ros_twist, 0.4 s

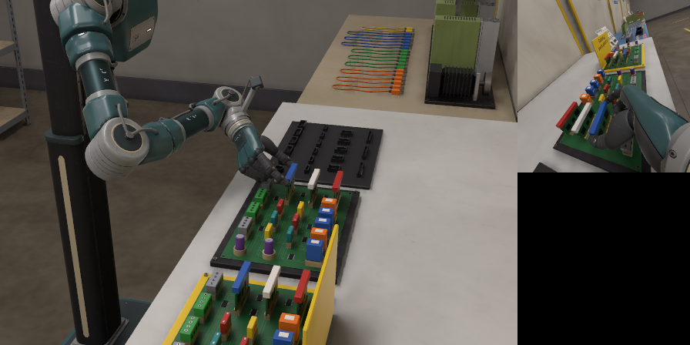R 513 -185 72, 83 0 -56, 2 -100 3, 47, tips 15 5 124, 16 90 126, 6 45 63, -10 42 56, -22 41 51. Base. Camera 792 -1431 697, -24 87 -44, 96 26 0

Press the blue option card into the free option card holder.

twist: {linear: {x: 0.000, y: 0.000, z: -0.026}, angular: {x: 0.00, y: 0.00, z: 0.00}}
gripper: {position: 0.000}
thumb: {thumb_x: 0.000, thumb_y: 0.000, thumb_z: 0.000}
index: {index_x: 0.000, index_y: 0.000, index_z: 0.000}
middle: {middle_x: 0.000, middle_y: 0.000, middle_z: 0.000}
ring: {ring_x: 0.000, ring_y: 0.000, ring_z: 0.000}
little: {little_x: 0.000, little_y: 0.000, little_z: 0.000}
cmd_vel: {linear: {x: 0.000, y: 0.000}, angular: {z: 0.000}}
